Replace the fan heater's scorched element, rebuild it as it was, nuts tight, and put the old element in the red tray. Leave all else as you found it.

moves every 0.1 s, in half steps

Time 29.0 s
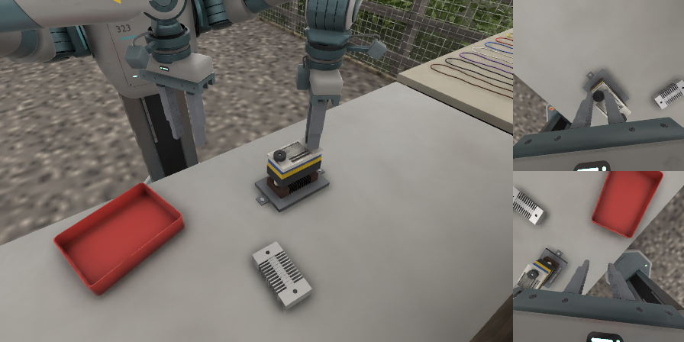C543 R465587369500600500411500545045e383519345 L529595375501600500498500400026e557522455

L496496501499348502500e485470496
L496496501499356502500
L496496501500394500500
L496496501500438500500
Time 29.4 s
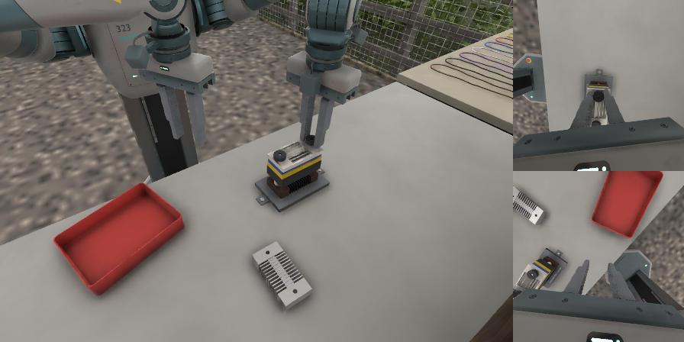C543 R465587369500600500411500545045e383519345 L529595375500600500576500435026e555517455

hold
hold
hold
hold
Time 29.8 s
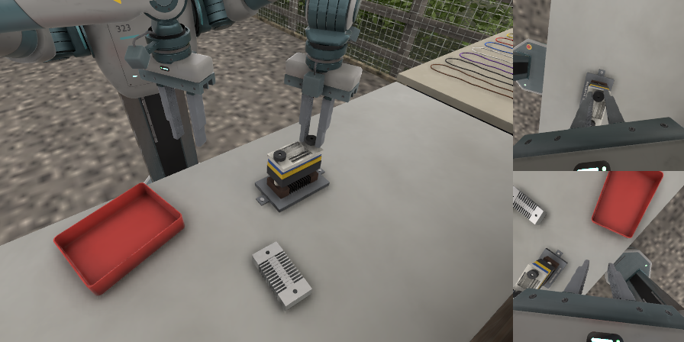C543 R465587369500600500411500545045e383519345 L529595375500600500583500444026e555516455

L496496501500506500511
L496496501500518500500
L498496501500556500500
L499498502500596500500e508524494
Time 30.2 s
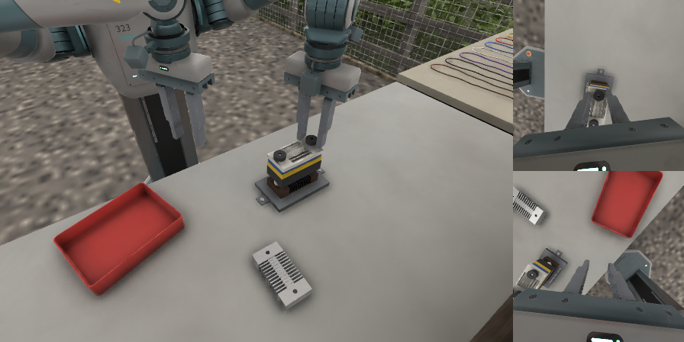C543 R465587369500600500411500545045e383519345 L529594375500600500573500432037e555517455

L499500502500628500500
L499500502500644500500
L498498501500648500500e510532492
L498498501500650500500
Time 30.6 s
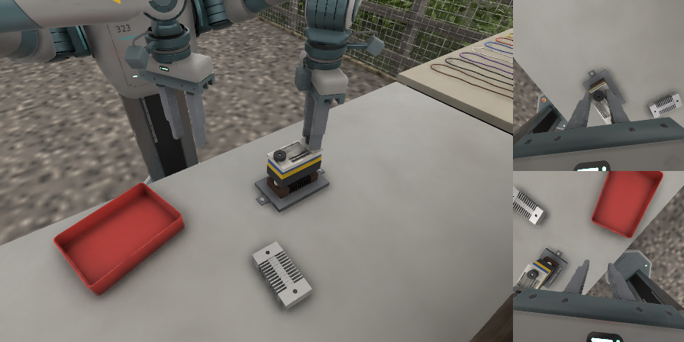C543 R465587369500600500411500545045e383519345 L529595375500600500506500400037e557522455

L498498501500650500500
L498498501500650500500e508530492
L498498501500650500500
L499498502500650500500e505524491
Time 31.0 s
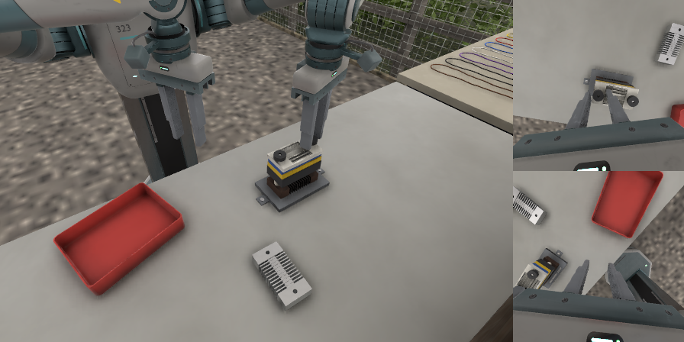C543 R465587369500600500411500545045e383519345 L529594375500600500431500428037e559526455

L499498502501652498500
L498498501501652498500
L498498501501650498500e505526491
L498498501500650500500
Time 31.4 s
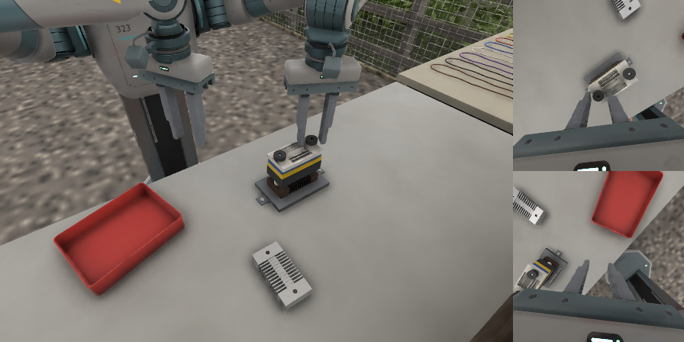C543 R465587369500600500411500545045e383519345 L529594375500600500400500501037e560530454

L498498501500650500500e504522493
L499500502500650500500
L498498499500650500500e502520492
L498498501500650500500
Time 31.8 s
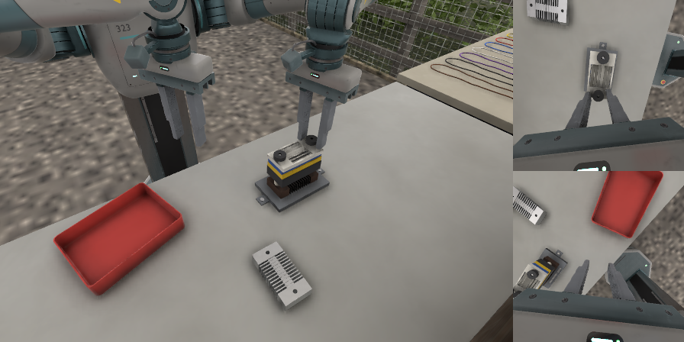C543 R465587369500600500411500545045e383519345 L529595375500600500425500567037e561533454

L498498501500650500500
L498498501500650500500e500518492
L499498502500650500500
L498498501498652499500
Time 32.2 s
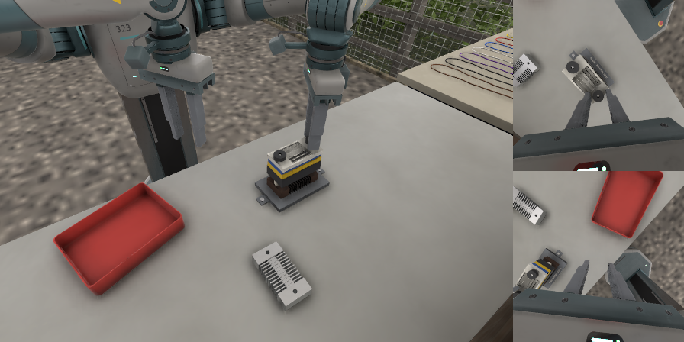C543 R465587369500600500411500545045e383519345 L529595375499600500508500600037e561536453

L498498501498652499500e500518492
L498498501498650499500
L498498501500650500500
L498498501500644500500e500518492
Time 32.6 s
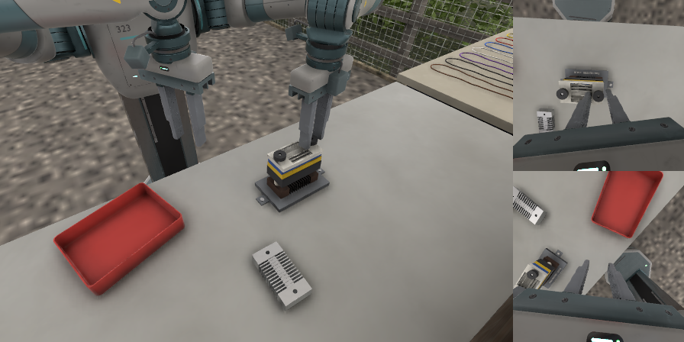C543 R465587369500600500411500545045e383519345 L529594375500600500578500562037e562539452

L498498501500608500500
L498498501500560500476
L498498501500484500500
L498498501500420500500e497492497
